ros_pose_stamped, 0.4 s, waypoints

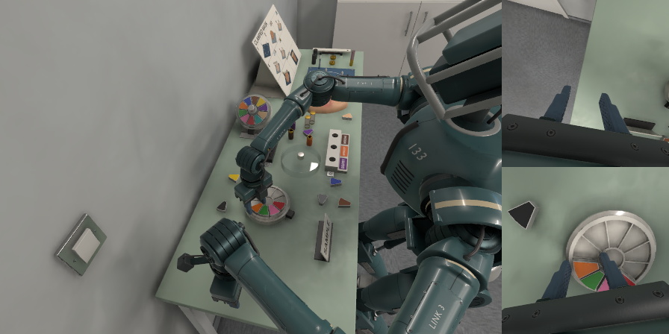R 501 55 840, 0 -1 -100, -56 -83 0, 48. L 450 368 971, 0 0 -100, 0 -100 0, 47. Base. Camera 305 584 1620, 24 -64 -73, -96 -26 -9
right_pose: {position: {x: 0.5013, y: 0.0551, z: 0.8396}, orientation: {x: 0.956, y: -0.292, z: 0.004, w: 0.003}}
right_gripper: {position: 0.0481}
left_pose: {position: {x: 0.4502, y: 0.3684, z: 0.9706}, orientation: {x: -1.000, y: 0.000, z: 0.002, w: 0.002}}
left_gripper: {position: 0.0475}
base: {forward: 0.0000, left: 0.0000, turn_left: 0.000}

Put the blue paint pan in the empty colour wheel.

right_pose: {position: {x: 0.4892, y: 0.0465, z: 0.8910}, orientation: {x: 0.957, y: -0.292, z: 0.004, w: 0.000}}
left_pose: {position: {x: 0.4505, y: 0.3690, z: 0.9704}, orientation: {x: -1.000, y: -0.001, z: 0.000, w: 0.000}}
base: {forward: -0.0003, left: -0.0002, turn_left: 0.000}
